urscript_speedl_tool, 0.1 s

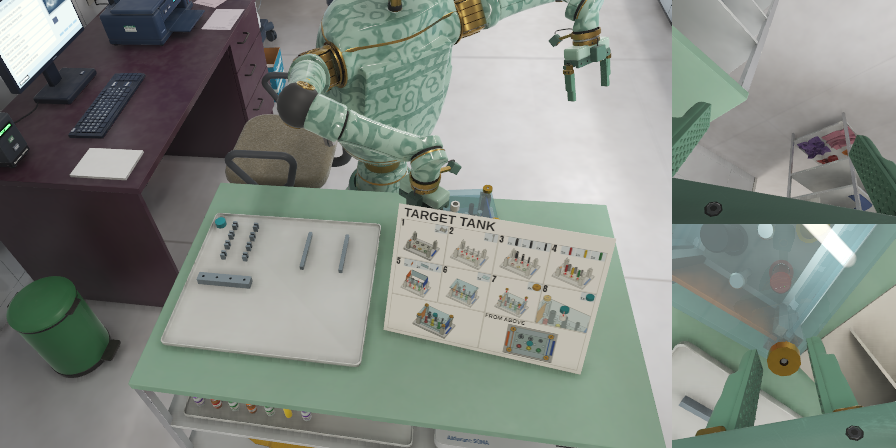R 132 944 874, -1 100 -1, 70 0 -71, 36. L 602 825 1209, 19 92 -34, 87 0 49, 110. Base. Camera 1056, -6 73 68, 100 8 0

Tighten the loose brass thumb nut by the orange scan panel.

speedl(in_tool([0.000, 0.000, 0.000, -0.03, 0.00, -1.68]), a=5) # right
rq_move(170) # right
speedl(in_tool([0.000, 0.000, 0.000, 0.00, 0.00, 0.00]), a=5) # left
rq_move(0) # left
set_base([0.000, 0.000, 0.00])
